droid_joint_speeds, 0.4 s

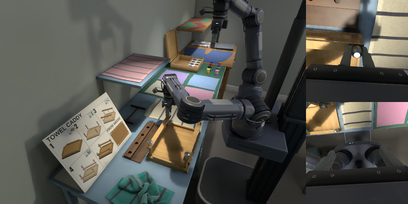R joints -38 20 24 65 -19 114 57, 309 -6 517, 0 0 -100, 0 -100 0, 110. L joints 37 66 72 97 -79 86 55, 486 166 117, 0 0 -100, 0 -100 0, 24. Torso joints 501. Base. Camera 188 1044 794, 35 -76 -54, -91 -42 0

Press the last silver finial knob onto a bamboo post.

[0.00, 0.00, 0.00, 0.00, 0.00, 0.00, 0.00, 0.00, 0.00, 0.02, -0.03, 0.00, -0.03, -0.03, 0.00, 1.00, 0.000, 0.000, 0.000, 0.000]
